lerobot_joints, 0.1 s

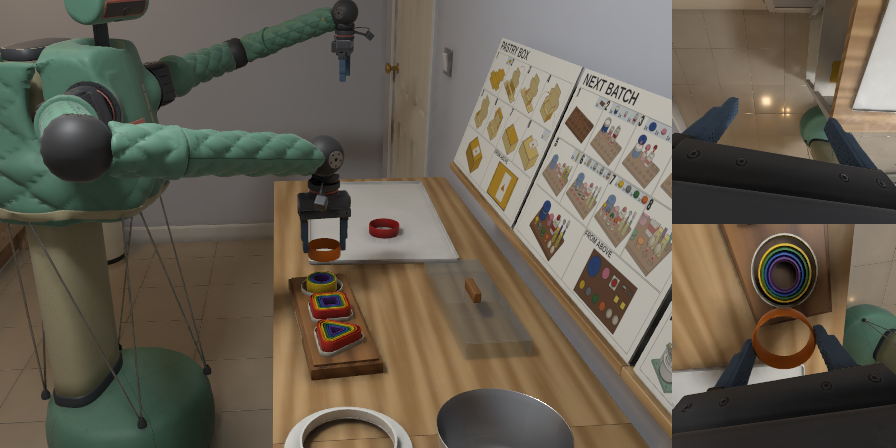R joints 108 62 -115 112 -85 79 -61, 712 -368 102, 0 0 -100, -95 -32 0, 72. L joints 99 82 -78 106 -83 109 -155, 630 609 314, 0 0 -100, 0 -100 0, 110. Torso joints 603. Base. Camera 930 -1704 704, -13 92 -38, 99 14 0
{"right_j1.pos": 108.3, "right_j2.pos": 62.1, "right_j3.pos": -114.7, "right_j4.pos": 111.6, "right_j5.pos": -85.3, "right_j6.pos": 78.8, "right_j7.pos": -61.1, "right_grip.pos": 66, "left_j1.pos": 99.1, "left_j2.pos": 81.9, "left_j3.pos": -78.4, "left_j4.pos": 105.6, "left_j5.pos": -83.1, "left_j6.pos": 109.2, "left_j7.pos": -154.9, "left_grip.pos": 100, "t1.pos": 602.5, "forward.pos": 0.0, "left.pos": 0.0, "turn_left.pos": 0.0}

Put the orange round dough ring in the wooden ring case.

{"right_j1.pos": 108.8, "right_j2.pos": 65.4, "right_j3.pos": -115.7, "right_j4.pos": 109.4, "right_j5.pos": -85.9, "right_j6.pos": 79.3, "right_j7.pos": -66.4, "right_grip.pos": 57, "left_j1.pos": 99.1, "left_j2.pos": 81.8, "left_j3.pos": -78.4, "left_j4.pos": 105.6, "left_j5.pos": -83.1, "left_j6.pos": 109.3, "left_j7.pos": -154.9, "left_grip.pos": 100, "t1.pos": 602.1, "forward.pos": 0.0, "left.pos": 0.0, "turn_left.pos": 0.0}
